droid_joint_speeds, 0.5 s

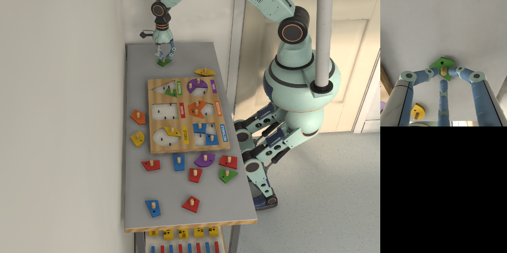R joints 22 38 89 6 44 96, 489 -208 789, 0 0 -100, -52 -85 0, 24, tips 0 -20 146, 17 10 146, -17 10 146. Torso joints 198. Base. Camera 568 1567 1952, -9 -74 -67, -99 11 1

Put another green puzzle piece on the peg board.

[-0.01, 0.05, 0.00, 0.00, -0.05, 0.00, 0.91, 0.000, 0.011, 0.004, -0.005, -0.004, 0.005, 0.006, -0.004, 0.005, 0.000, 0.000, 0.000, 0.000]
